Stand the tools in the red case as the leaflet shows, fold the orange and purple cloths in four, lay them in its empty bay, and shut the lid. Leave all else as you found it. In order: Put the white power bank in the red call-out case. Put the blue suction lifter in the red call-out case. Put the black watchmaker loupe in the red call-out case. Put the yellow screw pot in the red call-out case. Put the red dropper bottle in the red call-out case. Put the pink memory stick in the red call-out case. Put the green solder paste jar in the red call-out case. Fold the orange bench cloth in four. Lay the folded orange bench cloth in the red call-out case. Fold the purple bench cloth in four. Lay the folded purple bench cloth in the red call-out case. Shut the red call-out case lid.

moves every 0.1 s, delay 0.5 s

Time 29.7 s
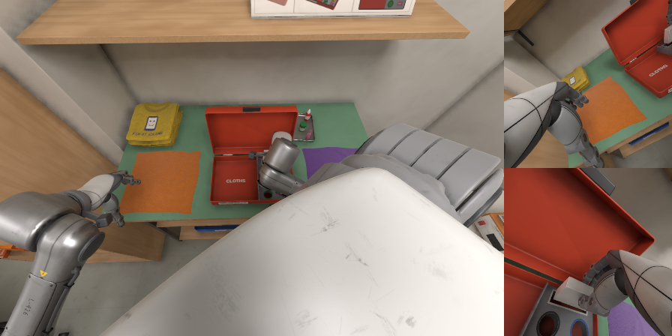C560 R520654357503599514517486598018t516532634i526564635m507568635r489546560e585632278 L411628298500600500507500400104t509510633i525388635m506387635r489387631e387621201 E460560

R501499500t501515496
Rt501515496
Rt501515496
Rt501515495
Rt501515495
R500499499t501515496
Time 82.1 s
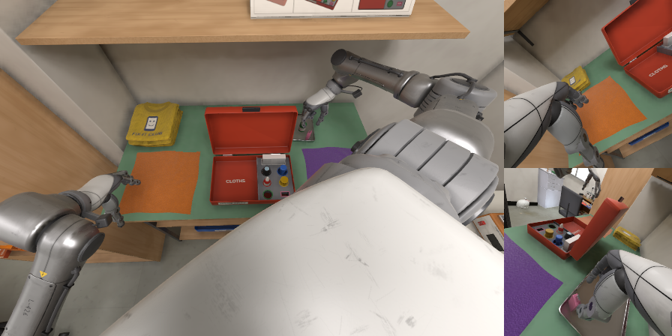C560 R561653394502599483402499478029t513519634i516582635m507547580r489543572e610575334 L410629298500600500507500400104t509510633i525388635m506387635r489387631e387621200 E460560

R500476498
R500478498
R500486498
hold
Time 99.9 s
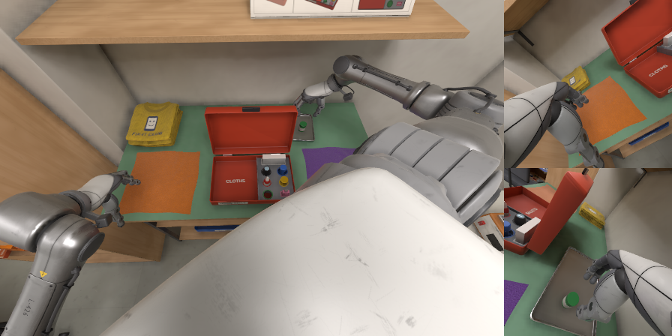C560 R556651406500600500401500517053t513517635i525585636m507585636r489544571e614578326 L410628298500600500507500400104t509510633i525388635m506387635r489387631e387621200 E460560

R500500499t501504500i500498500m500497500
R500506499t501508500i500495500m500494500
R500512499i500494500
R500516498501500499500t501505500i500494500m500494500
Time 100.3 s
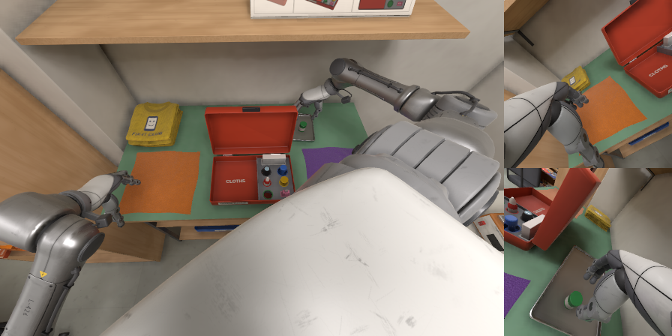C560 R556654406500600499401500514053t513517635i525585636m507585636r489544571e612581327 L410628298500600500507500400104t509510633i525388635m506387635r489387631e387621200 E460560

R500516498t501505500i500494500m500494500
R500514498t501505500i500494500m500494500
R500513498t501505500i500494500m500494500
R500508498t500500499i500494500m500494500
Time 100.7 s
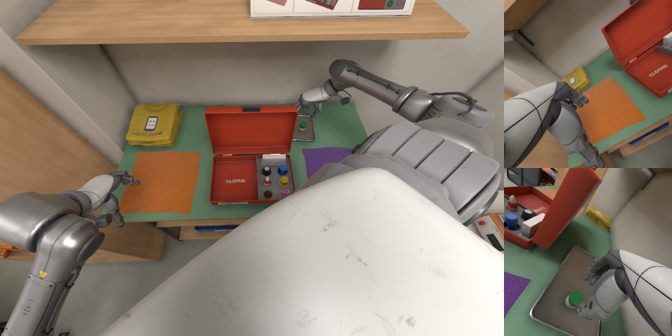C560 R556657406500600499401500514041t514523635i525581636m507580636r489544571e611583327 L410628298500600500507500400104t509510633i525388635m506387635r489387631e387621200 E460560

Rt500499500i500494500m500494500
Rt500504499i500498499m500498499
Rt501511498i500498499m500498498r500500498
Rt502517496i499496498m500496497r500500497
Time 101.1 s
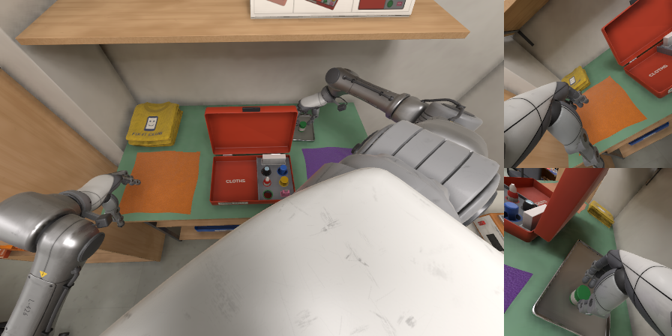C560 R556664406501600500401501514029t515528635i525574636m507573636r489544571e609587327 L410628298500600500507500400104t509510633i525388635m506387635r489387631e387621200 E460560

Rt502516496i499493498m500494497r500500497
R499498499t501514497r500500497
Rt501514497r500500497
Rt501514497r500500497
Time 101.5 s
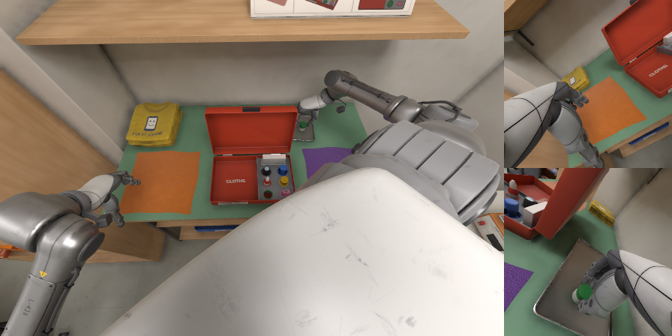C560 R556664406501600500401501514026t515528634i526571636m507571636r489544571e609587327 L410629298500600500507500400104t509510633i525388635m506387635r489387631e387621200 E460560

Rt501514496r500500497
Rt501514496r500501497
R500498498t501514496r500501497
Rt501514496r500501497
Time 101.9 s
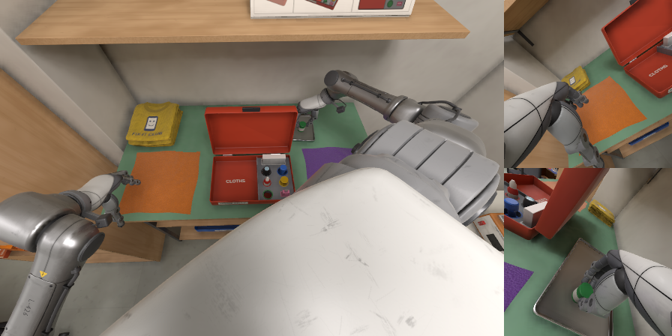C560 R556664406501600500401501514025t515530634i526571635m507571635r489544567e609587327 L410628298500600500507500400104t509510633i525388635m506387635r489387631e387621200 E460560

Rt501514496r500501498
Rt501514496
Rt501513496r500502499
R500494499t501513496
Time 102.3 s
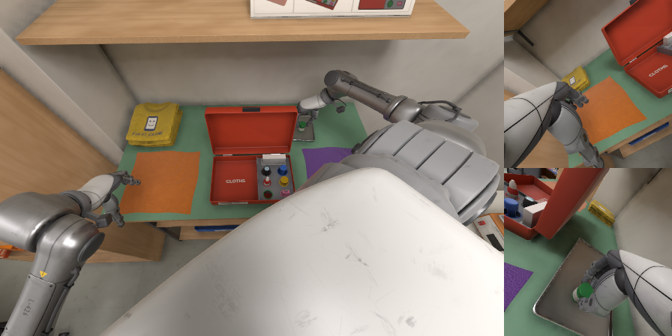C560 R556664405501600500401501514024t515530634i526571635m507571635r489545563e609587327 L410628298500600500507500400104t509510633i525388635m506387635r489387631e387621200 E460560

R500486498t501514497
R500475494t501514497
R500464489501498500500t501514497
R500462479500496501500t501514496e519473491
R501467466500493501500t501514496i498492498
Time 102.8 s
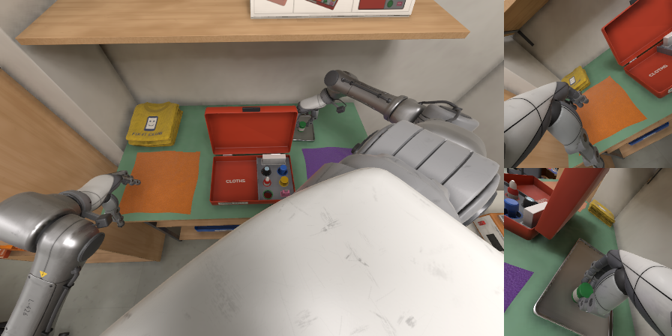C560 R556664405501600500401501514024t515530634i526571635m507571635r489546560e609587327 L410628298500600500507500400104t509510633i525388635m506387635r489387631e387621200 E460560

R501477456500490501500t501514496
R501489450500489501500t501514496
R501498447499489501500t501514496i499492498m499494498
R500502447499489502500t501514496
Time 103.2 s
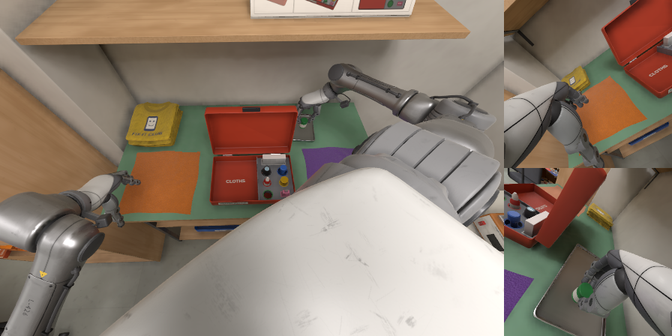C560 R556652402501600501401500512024t515530634i526571635m507571635r489547560e616578324 L410628298500600500507500400104t509510633i525388635m506387635r489387631e387621200 E460560

R496502448499489503500t501514496
R492501449500489504500t501513496
R484501452500489504500t501513497e506500483
R474503456499489502500t501513497
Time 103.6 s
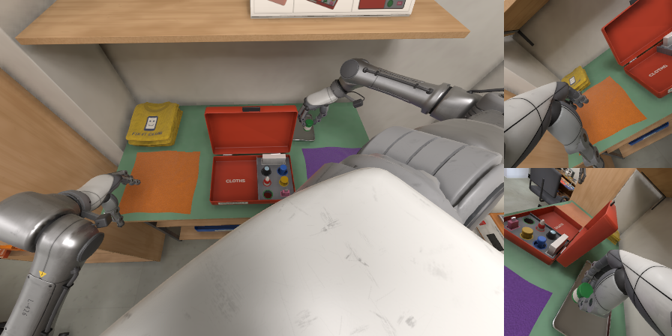C560 R556645384499600502400500498025t515530634i525571635m507571635r489547560e625570313 L410628298500600500507500400104t509510633i525388635m506387635r489387631e387621200 E460560

R466504461499489500500t501513497
R463505464499489499500t501514496
R463505464500488499500t501514496
R463505464500488499500t500514497
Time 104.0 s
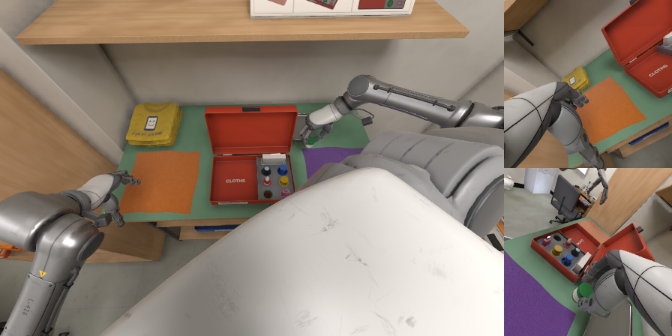C560 R553645362495600502402495481024t515530634i526571635m506571635r489547560e630570302 L410628298500600500507500400104t509510633i525388635m506387635r489387631e387621201 E460560

R463505464500489499500t500513497
R462506464500489498500t500513497
R464508466500489498500t500514496
R467510469500490499500t500514496e478536510
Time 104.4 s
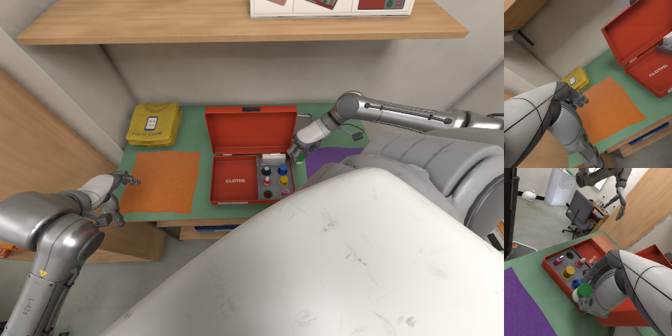C560 R539648345495600500406496465024t515530634i526571635m506571635r489547560e628573306 L410628298500600500507500400104t509510633i525388635m506387635r489387631e387621201 E460560

R474511475501492500500t500514497
R482513482501494500500t500514497
R490510489500497500500t500513497
Rt500514496
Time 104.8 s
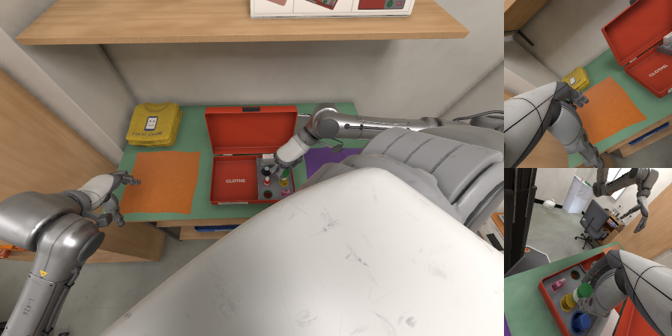C560 R523651330499600500414499449024t515530634i526571635m506571635r489547560e620583314 L410628298500600500507500400104t509510633i525388635m506387635r489387631e387621201 E460560

R500500499t500514496
Rt500514496
Rt500514496
Rt500514496
